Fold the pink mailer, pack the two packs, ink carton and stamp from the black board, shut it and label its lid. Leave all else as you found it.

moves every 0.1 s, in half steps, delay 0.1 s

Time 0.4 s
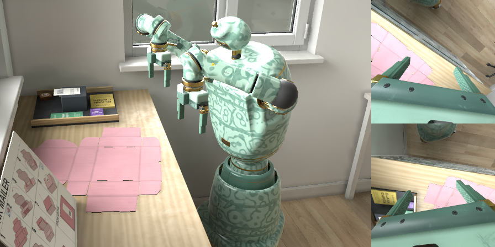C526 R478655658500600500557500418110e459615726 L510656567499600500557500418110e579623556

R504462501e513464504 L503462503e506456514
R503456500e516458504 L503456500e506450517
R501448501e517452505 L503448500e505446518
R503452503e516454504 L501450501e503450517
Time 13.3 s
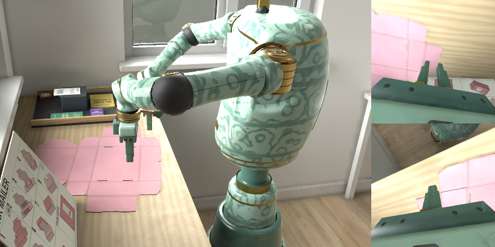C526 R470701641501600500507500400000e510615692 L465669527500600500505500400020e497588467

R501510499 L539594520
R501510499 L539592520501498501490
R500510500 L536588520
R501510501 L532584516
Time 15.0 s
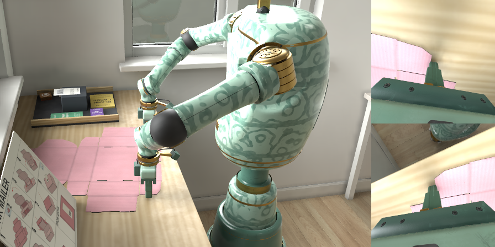C526 R470708638500600501507501400000e509619688 L477707536500600499507499400000e495615478

R500490489 L498492511
R501480487 L499480513
R502472486 L500470514
R502466480 L501464517
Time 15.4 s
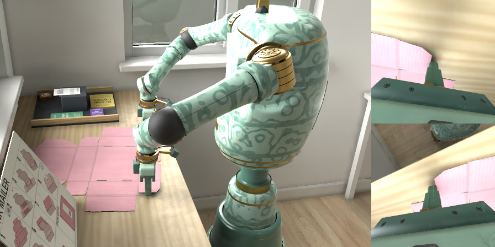C526 R470704638500600502507502400000e508618689 L476704537500600498507498400000e494613478

R502466480 L501464520
R502478483 L501478517
hold
hold
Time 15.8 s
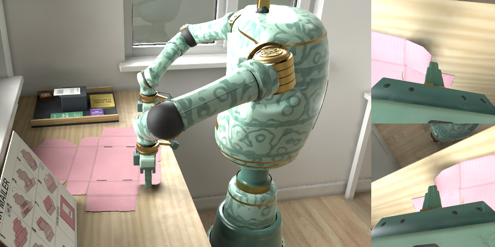C526 R470699636500600502507501400000e508616689 L476699538500600498507498400000e493610478

hold
R497518509 L498516493
R495532523 L499530480
R495534517 L498532485
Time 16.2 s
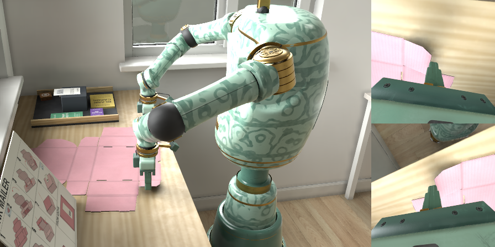C526 R469703638501600500507500400000e509617690 L476702536500600500506500400000e494612477

R499526504 L500528494
R501516496 L500516508
R503504491 L501500517
R501500493 L499482516
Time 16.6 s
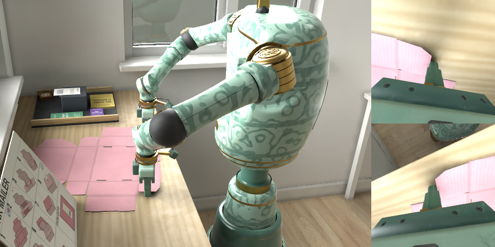C526 R469707639500600500507500400000e509619688 L476706537500600500507499400000e494614478

R501498493 L499468516e489478506
L501460523503500500500
L498456531507500501500
L497462544513500501500
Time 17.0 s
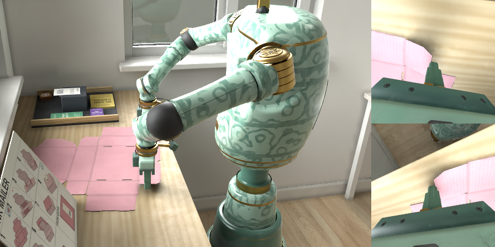C526 R469707639500600501507501400000e509619688 L475698541500600501507501400000e492609479

L498472552518500501500
L496486560524500501500
L496500557526500502500
L496504551527500503500
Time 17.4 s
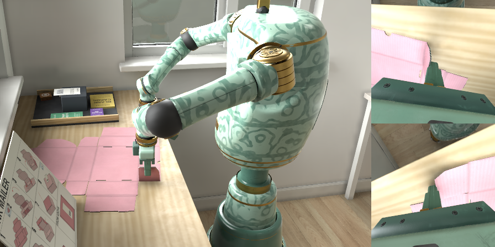C526 R469707638500600500507500400000e509619688 L475694552499599516507516402000e493611479

L497510547526500502500
L499518542523500502500
L497524541523500502500
L498526537520500502500
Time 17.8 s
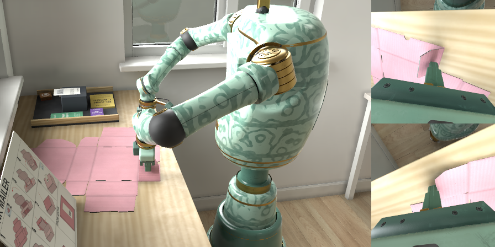C526 R469707638500600500507500400000e509619688 L474698562498594534506534406000e495618480

R501498499 L500526533514498502500
R501484493 L500530527508498500500
R502470486 L501530520503500500500
R502460477497500500500 L500518511
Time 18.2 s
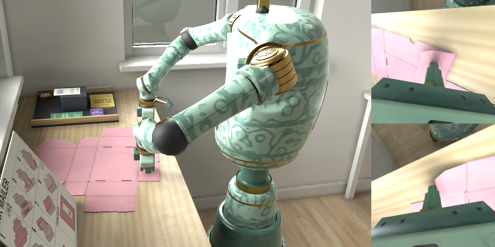C526 R469703637500600500507500400000e508618689 L474704568497592540506540409000e496624484

R502456469494500500500
R503464459487500499500
R502474450483500498500
R504488443477500498500
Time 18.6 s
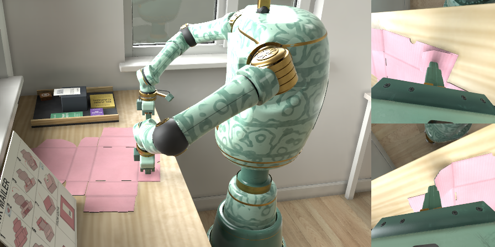C526 R470695629501600493506493400000e507615689 L474705568497592540506540408000e496624484

R504500443474500498500
R504504449474500498500
R504512452474500498500
R504518455474500498500
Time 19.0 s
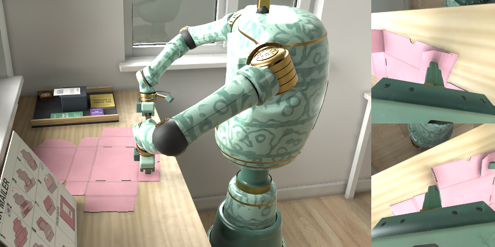C526 R470696617502597474506474404000e508619687 L474704568497592540506540409000e496624484

R504524460477500498500
R503526465482500499500
R503528467484500499500
R503530473
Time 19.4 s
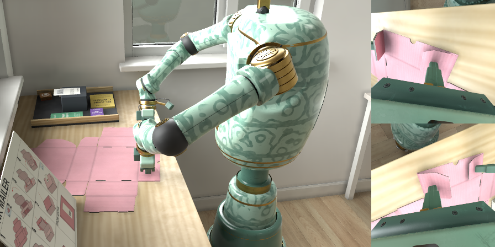C526 R471702609503592460506460408000e509625685 L474704568497592540506540409000e496624484

R504530481 L504508504
R510520495500498500500 L516508509501498501500
R520506508500494500500 L529508516501494499500
R532506516499492499500 L542508523501492499500
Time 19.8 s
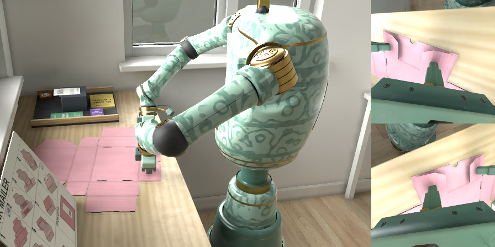C526 R473705608503592460508460409000e510627684 L476705569496591540508540409000e497625484

R537506518499490499500 L550506525501492499500
R539506520500490500500 L555506526501492499500
R539506520500490500500 L555508526501490499500e508522512
R539506520499490499500 L553506528501490499500e508524515
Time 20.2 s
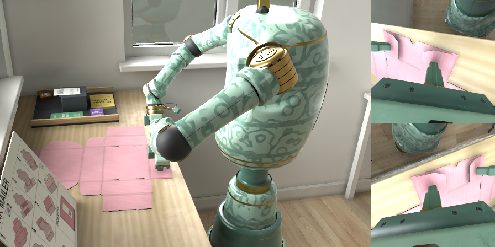C526 R479705612506591460514460410000e513626688 L485705574493591540514541410000e498628484

R536506520499490499500 L550506525500492497500
R533506517500492500500e512490514 L545506522500494497500
R527506512501494499500 L536506517500494500500
R517504508 L522506512
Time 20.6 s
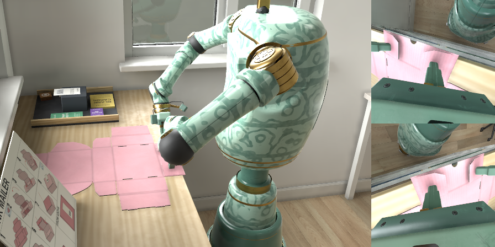C526 R487705616509591460520459411000e517623692 L495705579490591539520541411000e501634488

hold
hold
hold
hold
R492466526510500501500 L507470471491500495500
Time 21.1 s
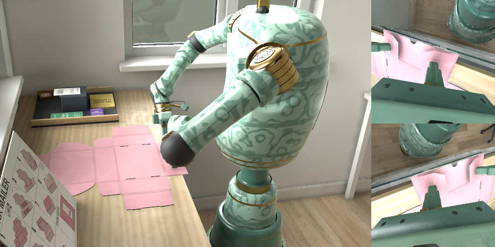C526 R487705616509591460521459411000e517623693 L496705579490591539521541411000e501634488

R482428552521500503500 L511434439480502492500
R477414560529500507500 L507418428473502494500
R470422559533500509500 L502422428469500493500
R440452550527500506500 L473448426473500494500
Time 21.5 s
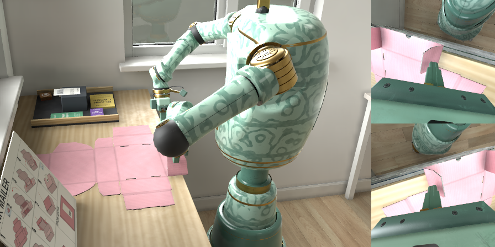C526 R484691626505597476522475406000e517615697 L498691567494597525522526406000e497625483

R411484537517500505500 L439480424480500498500
R396502526512500505500 L420500425484500499500
R393510521510500504500 L414508428487500499500
R392514517509500505500 L411514434489500500500
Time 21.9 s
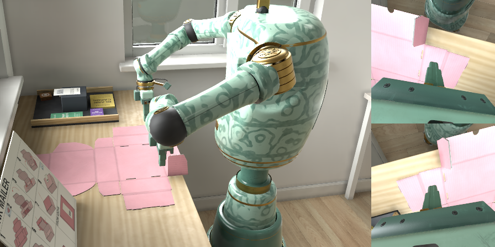C526 R461688635501599489522489403000e508612691 L482687549496599511522511403000e495612475

R393518512507500507500 L410520438490500502500
R393524507510500507500 L408526447490500502500
R395530501510500507500 L406532451489500500500
R401536498509500508500 L411538458490500502500
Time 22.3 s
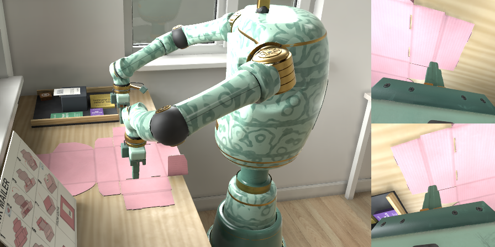C526 R438694636498600495523495403000e497616676 L461693537496600503522504403000e495612476

R412544497507500507500 L421544465490500502500
R445550498506500505500 L451552476
R477552498 L480554489
R494540500 L497540497
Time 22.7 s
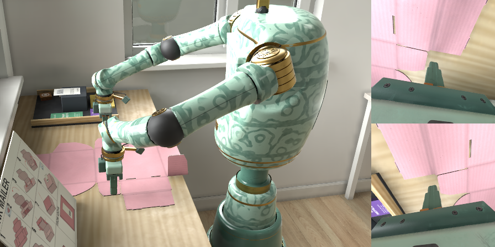C526 R425705636496600498523499403000e491623659 L449704531496600499522500402000e494618482

R501524501 L503524503
R500510503 L503510503
L501504501
hold
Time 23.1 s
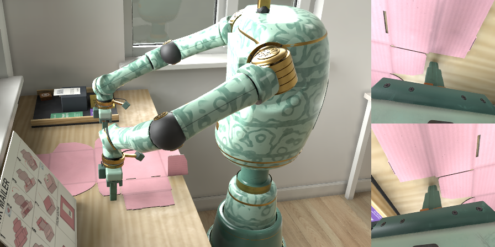C526 R425707636495600499523500403000e491624657 L449707531495600499522500402000e494620483

hold
R501504493 L498502511
R502502486 L495500523
R502502480 L494500524
R502500480 L495500517
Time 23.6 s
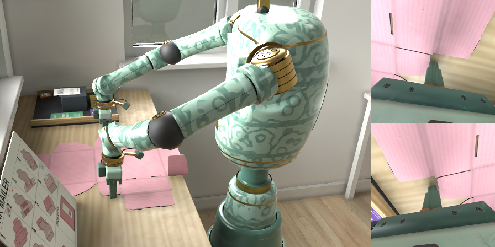C526 R425707635495600500523501403000e491624657 L448707535495600499522500402000e493620486

R504496484 L499496510
R504490484 L499490510e494490503
R502482486 L499480513
R504474484 L499472516
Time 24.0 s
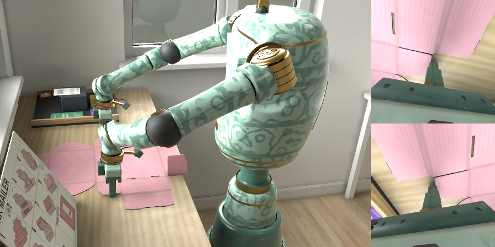C526 R425706634495600501522502403000e491623658 L448705535496600497522498403000e492619486

R503466479e495480514 L498466517
R505466477 L498464520
R505478480 L498476517
hold
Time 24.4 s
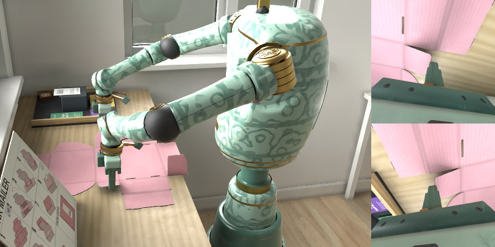C526 R425699632494600500522502403000e490619661 L447698536496600498522499403000e491615486

hold
hold
R496518507 L501516493
R492532523 L502530480
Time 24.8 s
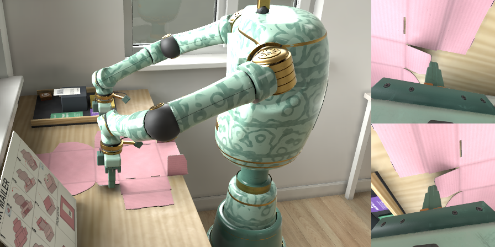C526 R425700633495600500522501403000e490620660 L447700536495600498522499402000e492616485

R494534519 L499534483
R499528504 L498528496
R503514494500502500500 L502516510
R504504490 L498500517
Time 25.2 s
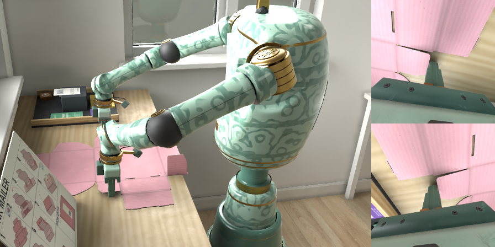C526 R424706635495600499523500403000e490623657 L447706534496600499522500402000e493619485

L496484516
L496468516
L495458523504500501500
L495456531506500503500
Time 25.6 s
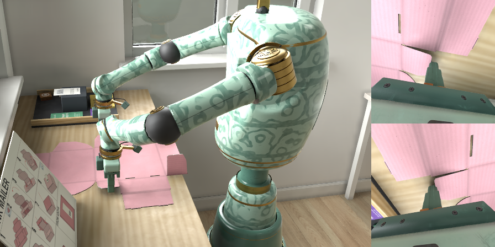C526 R424706635495600500522501402000e490623657 L446701537495600498522499402000e492618487

L493462543511500502500
L489472553519500504500
L488486557524500506500
L488500554526502508500
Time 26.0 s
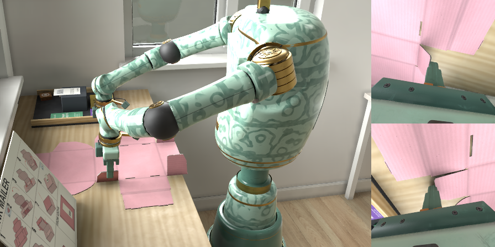C526 R425707634495600499522500402000e490623657 L444694547492599510522512403000e491616487

L489504550524502506500
L490510548524500506500
L492518544524500506500
L493524540523500505500
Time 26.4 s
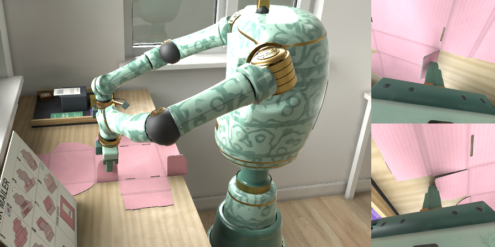C526 R425706634495600499522500402000e490623657 L442696558488595528520530407000e492621489

L493526534519502504500
R501496499 L493528531513502504500e505522521
R503484494 L495530526509500503500e502518524
R504470487 L498530520
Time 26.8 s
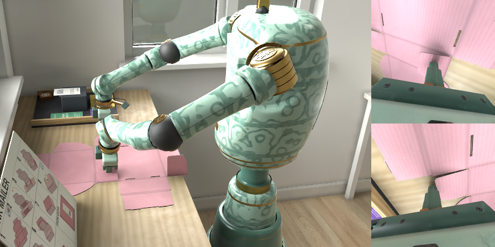C526 R425705633495600499522500402000e490623658 L440703565487591539518540410000e494627494

R506460479497498500500 L500518511
R507456471496498499500 L502508504
R510464460490500496500
R511474450483500495500
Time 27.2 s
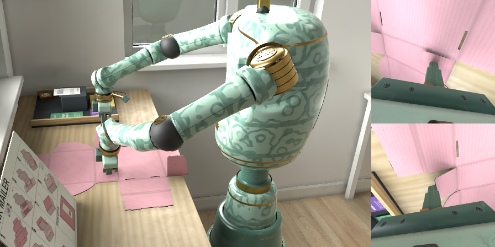C526 R426696628496600496522497402000e490619661 L440704566486591539518541410000e494628495

R512488443476498494500
R512500446473498494500
R511506450476498494500
R513512454476498494500
